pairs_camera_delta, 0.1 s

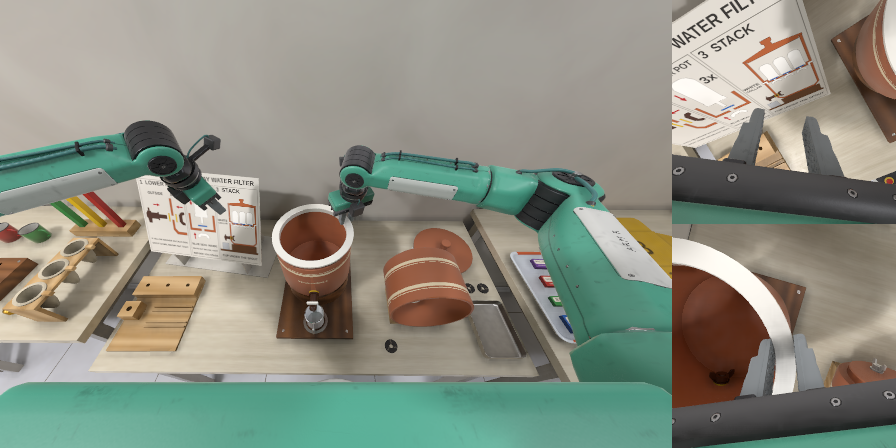R 31 -16 665, -8 51 86, 91 -32 28, 20. L -315 -52 581, -1 37 93, 72 65 -25, 38. Base. Head 0 48. Camera 767, 0 -67 -75

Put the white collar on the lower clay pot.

R: position x=+0 y=+7 z=+7 rotation rx=+0.0 ry=-0.2 rz=+0.2 grip=-20 | L: position x=+0 y=+0 z=+0 rotation rx=+0.1 ry=+0.0 rz=+0.0 | base forward=+0 left=+0 turn_left=+0.0
